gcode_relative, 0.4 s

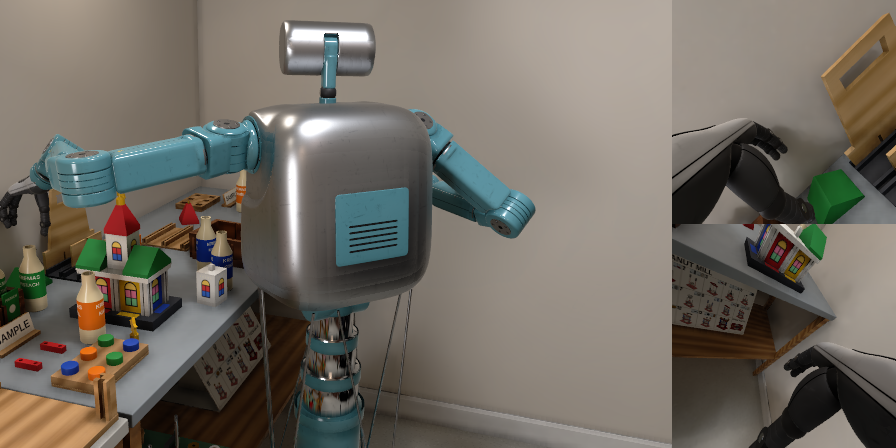R 249 -350 0, -9 0 -100, 100 0 -9, 96, tips 15 -12 123, 21 106 124, 4 106 125. L 362 608 159, 8 8 -99, -72 -68 -12, 73, tips 16 -3 125, 21 -90 126, 4 -90 125. Base. Camera -1236 720 664, 82 -48 -31, -49 -87 4

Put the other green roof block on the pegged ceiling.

T2 G91 G1 X6.0 Y7.3 Z-61.7
